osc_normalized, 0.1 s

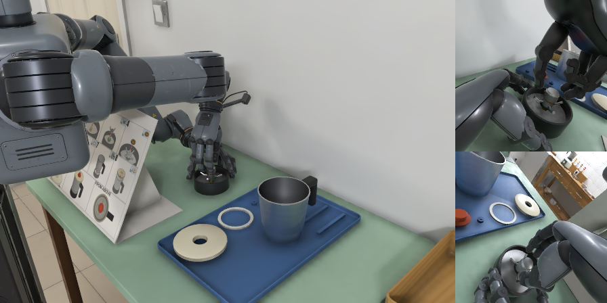R 427 115 76, 0 -1 -100, -64 -77 0, 37, tips 17 20 123, 26 73 125, 6 74 124, -13 40 67. L 432 148 22, -27 -79 -55, -92 38 -9, 96, tips 17 13 122, 29 -106 123, 6 -107 125, -13 -40 67. Base. Camera 140 -845 618, 29 84 -45, 94 -35 -4

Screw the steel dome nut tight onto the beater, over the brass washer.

[0.000, -0.002, -0.018, 0.000, 0.000, 0.000, 0.22, 0.000, 0.000, 0.000, 0.000, 0.000, 0.000, 0.000, 0.000, 0.000, 0.000, 0.000, 0.000, 0.000, 0.000, 0.000, 0.000, 0.000, 0.000, -1.00, 0.000, 0.000, 0.000, 0.000, 0.000, 0.000, 0.000, 0.000, 0.000, 0.000, 0.000, 0.000, 0.000, 0.000, 0.000]
